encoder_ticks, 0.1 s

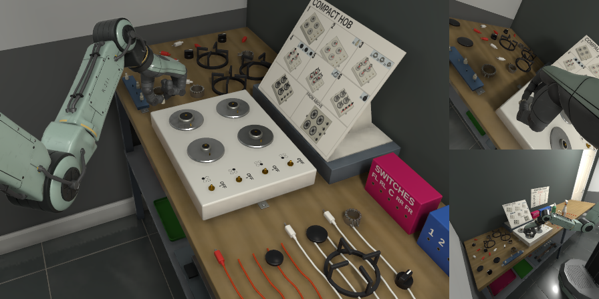R joints -2 23 91 -19 -81 30, 721 -31 908, 2 0 -100, 85 -52 1, 0, tips 22 42 129, 25 65 132, 8 54 78, -14 51 69. Torso joints 677. Base. Camera -176 -423 1559, 74 19 -64, 26 -97 1
2029,2311,3081,1828,1125,2395,0,22,42,129,25,65,132,8,54,78,-14,51,69,677,0,0,2048

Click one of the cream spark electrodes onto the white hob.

2070,2270,3154,1825,1093,2378,0,22,46,127,25,61,129,8,53,79,-13,51,69,677,0,0,2048
